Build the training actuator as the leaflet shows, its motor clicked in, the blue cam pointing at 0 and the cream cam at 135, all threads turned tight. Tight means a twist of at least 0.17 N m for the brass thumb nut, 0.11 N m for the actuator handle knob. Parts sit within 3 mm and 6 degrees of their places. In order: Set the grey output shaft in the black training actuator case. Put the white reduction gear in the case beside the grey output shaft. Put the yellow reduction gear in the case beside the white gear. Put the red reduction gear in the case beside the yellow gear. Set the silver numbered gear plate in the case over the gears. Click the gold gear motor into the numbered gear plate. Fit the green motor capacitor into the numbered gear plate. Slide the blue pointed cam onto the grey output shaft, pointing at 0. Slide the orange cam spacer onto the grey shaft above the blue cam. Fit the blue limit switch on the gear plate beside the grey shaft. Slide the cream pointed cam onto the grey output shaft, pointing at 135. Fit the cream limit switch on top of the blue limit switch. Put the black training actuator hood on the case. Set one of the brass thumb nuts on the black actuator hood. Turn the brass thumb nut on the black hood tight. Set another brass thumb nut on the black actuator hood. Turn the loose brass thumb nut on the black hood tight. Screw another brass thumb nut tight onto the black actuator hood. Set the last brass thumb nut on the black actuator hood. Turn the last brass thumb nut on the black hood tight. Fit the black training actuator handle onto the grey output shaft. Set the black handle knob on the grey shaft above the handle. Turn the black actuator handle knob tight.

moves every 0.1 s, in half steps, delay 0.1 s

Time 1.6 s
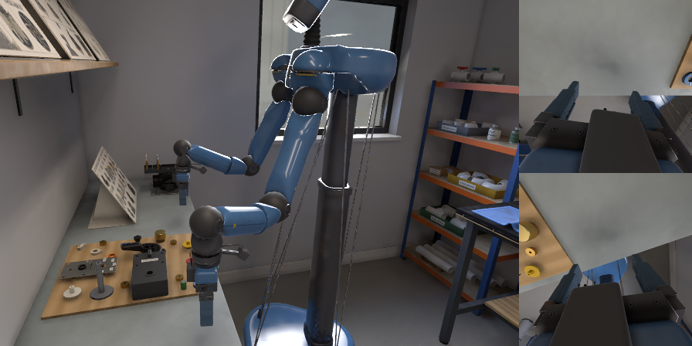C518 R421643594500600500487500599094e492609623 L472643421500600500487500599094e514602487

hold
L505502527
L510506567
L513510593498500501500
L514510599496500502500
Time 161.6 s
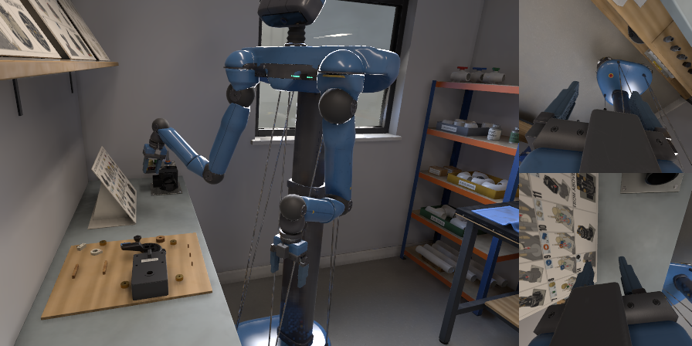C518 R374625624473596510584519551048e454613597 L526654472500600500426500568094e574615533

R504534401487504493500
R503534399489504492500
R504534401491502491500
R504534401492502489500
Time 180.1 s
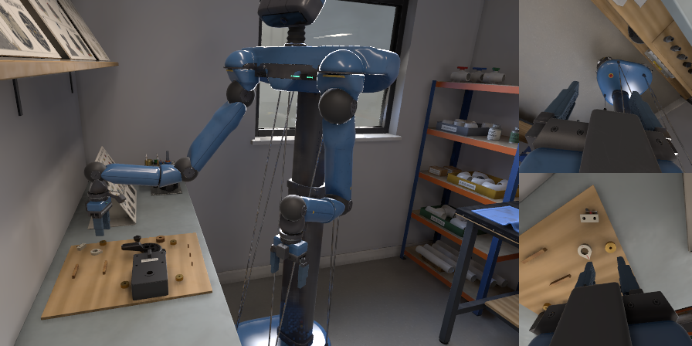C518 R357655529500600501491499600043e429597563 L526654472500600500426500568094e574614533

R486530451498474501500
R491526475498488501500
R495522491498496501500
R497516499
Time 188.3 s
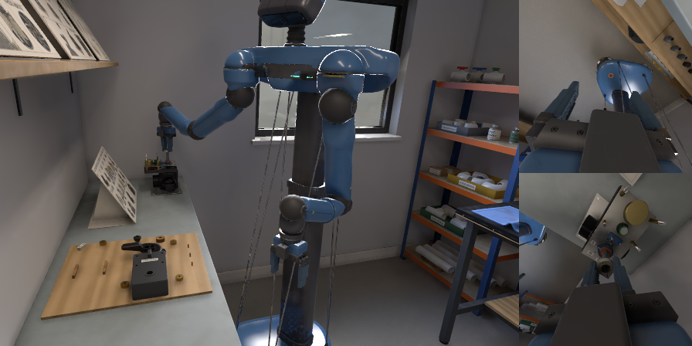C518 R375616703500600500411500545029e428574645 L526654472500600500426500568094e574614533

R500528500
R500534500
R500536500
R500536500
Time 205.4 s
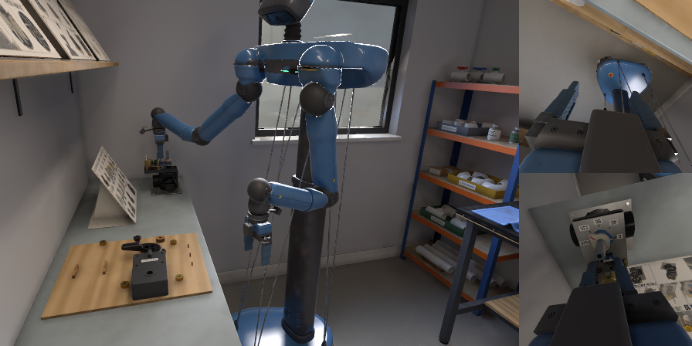C518 R366624700500600500531500405033e431583657 L502650495500600500446500584094e564611542

hold
hold
hold
R500498500
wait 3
R498504501
R498508501
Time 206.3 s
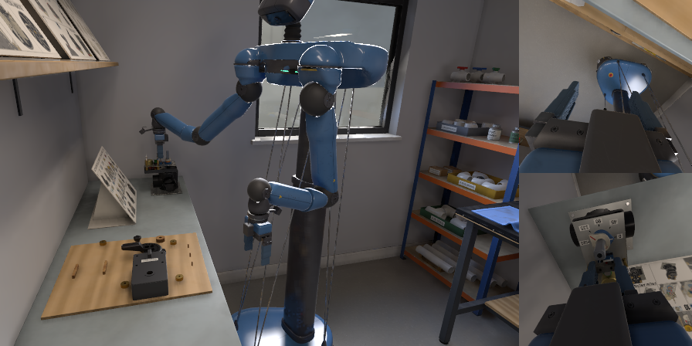C518 R366624700500600500531500405033e431583657 L502650495500600500446500584094e564611542

R499512498
R500514500
R500508500
hold
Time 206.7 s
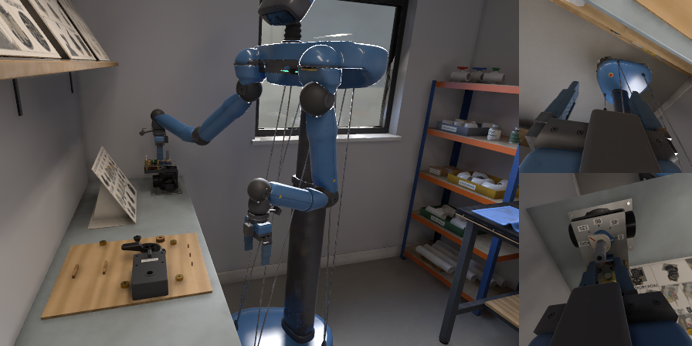C518 R366626700500600500531500405033e431583657 L502650495500600500446500584094e564611542

hold
hold
hold
R500504500
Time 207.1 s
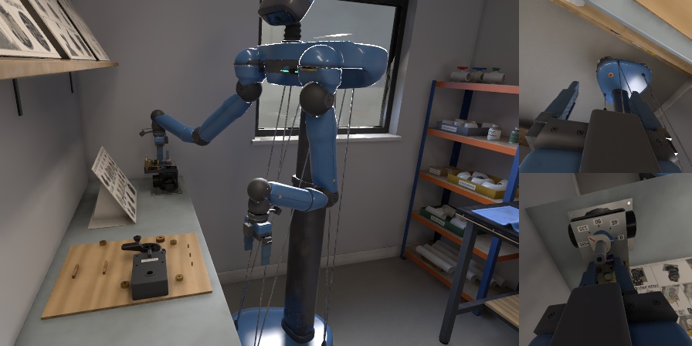C518 R366627700500600500531500405033e431583657 L502650495500600500446500584094e564611542

R500510500
R500514500
R500514500
hold
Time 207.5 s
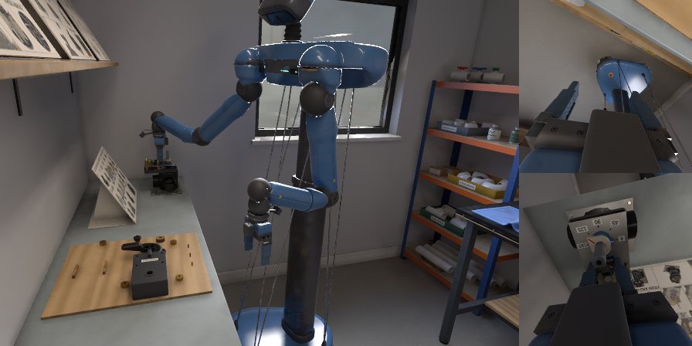C518 R366630700500600500531500405033e432584656 L502650495500600500446500584094e564611542

hold
R500500500500500500510
hold
hold
hold
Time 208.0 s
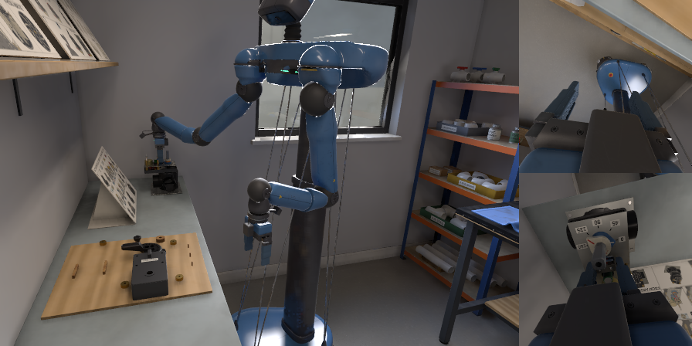C518 R366630700500600500531500405043e432584656 L502650495500600500446500584094e564611542

hold
hold
R502482499
R500462500501500502500
R495430503511500517500
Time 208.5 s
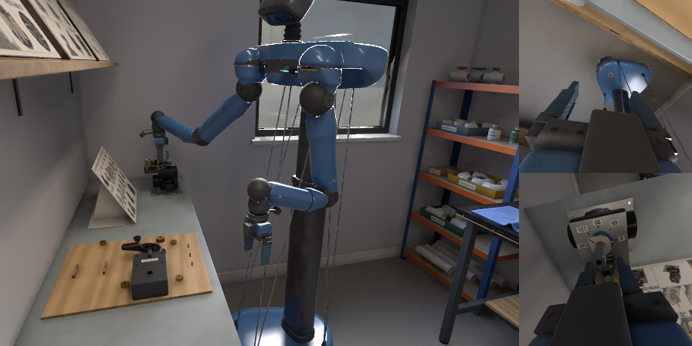C518 R366626700500600501531501405043e432583657 L502650495500600500446500584094e564611542

R491402500521500532483
R493398479519498533500
R495410455515492524500
R495452426512478514500
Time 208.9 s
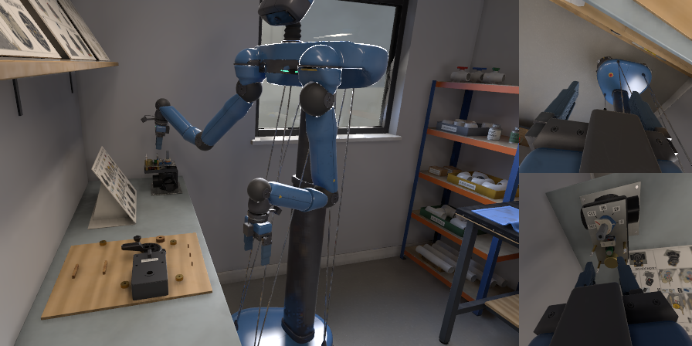C518 R364605696478597514531521407040e436590652 L502650495500600500446500584094e564611542

R493496404511466508500
R495528396504464500500
R498544397501466493500
R499550399500468491500
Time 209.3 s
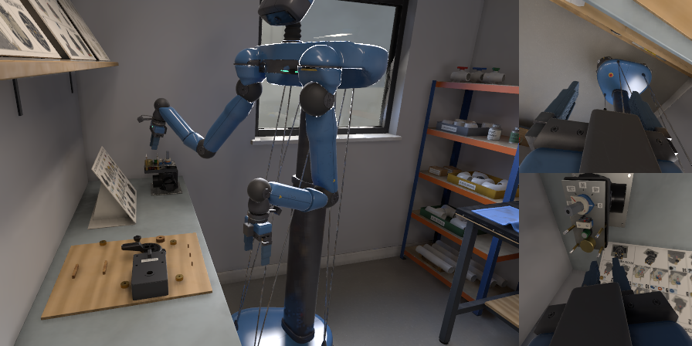C518 R363609674473596512554525419026e440597640 L502650495500600500446500584094e564611542

R499550399499470489500
R500550401498470488500
R502550400497470486500
R502550400497470486500
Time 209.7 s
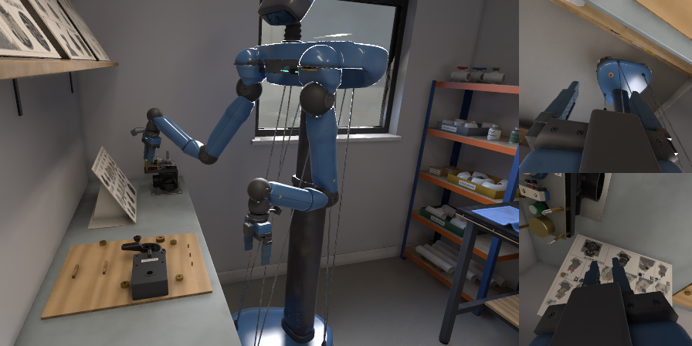C518 R363620652480598506573519434026e443601631 L502650495500600500446500584094e564611542

R502550402496470484500
R502548402498470483500
R502548402497470481500
R502548402497470481500
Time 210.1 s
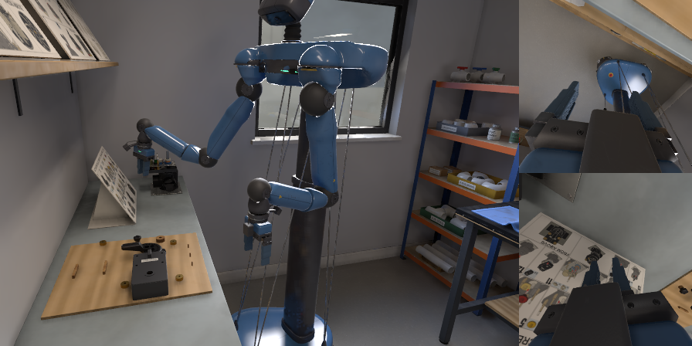C518 R364631630493600501588507453026e442601623 L502650495500600500446500584094e564611542

R501548402499470485500
R501548402500470491500
R500544410499472498500
R499526446498482501500
